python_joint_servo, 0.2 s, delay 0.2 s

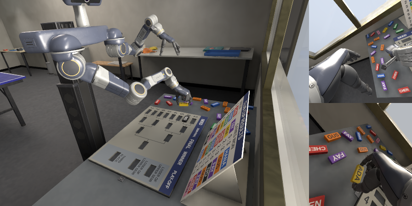R joints -33 57 -54 47 8 -75 70, 509 216 34, 1 0 -100, 100 6 1, 38, tips 15 10 124, 15 82 126, 6 44 67, -10 41 60, -22 41 54. L joints 83 83 -48 114 83 -98 25, 399 352 335, 0 0 -100, -100 0 0, 96, tips 15 12 123, 21 -106 124, 4 -106 125, -13 -107 122, -28 -104 102. Torso joints 557. Base. Camera 595 -801 546, -25 86 -44, 97 24 -7
right.servo_j([-0.569, 0.996, -0.934, 0.818, 0.132, -1.307, 1.225])
right.gripper.move(0.038)
right.move_thumb(0.015, 0.010, 0.124)
right.move_index(0.015, 0.082, 0.126)
right.move_middle(0.006, 0.044, 0.067)
right.move_ring(-0.010, 0.041, 0.060)
right.move_little(-0.022, 0.041, 0.054)
left.servo_j([1.451, 1.443, -0.844, 1.996, 1.442, -1.710, 0.428])
left.gripper.move(0.096)
left.move_thumb(0.015, 0.012, 0.123)
left.move_index(0.021, -0.106, 0.124)
left.move_middle(0.004, -0.106, 0.125)
left.move_ring(-0.013, -0.107, 0.122)
left.move_little(-0.028, -0.104, 0.102)
torso.move(0.557)
base.move(0.000, 0.000, 0.000)

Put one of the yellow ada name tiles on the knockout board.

right.servo_j([-0.178, 0.804, -1.077, 1.288, 0.253, -1.215, 0.762])
right.gripper.move(0.022)
right.move_thumb(0.015, 0.016, 0.124)
right.move_index(0.015, 0.075, 0.126)
right.move_middle(0.006, 0.044, 0.070)
right.move_ring(-0.010, 0.041, 0.062)
right.move_little(-0.021, 0.040, 0.055)
left.servo_j([1.452, 1.443, -0.843, 1.995, 1.442, -1.710, 0.425])
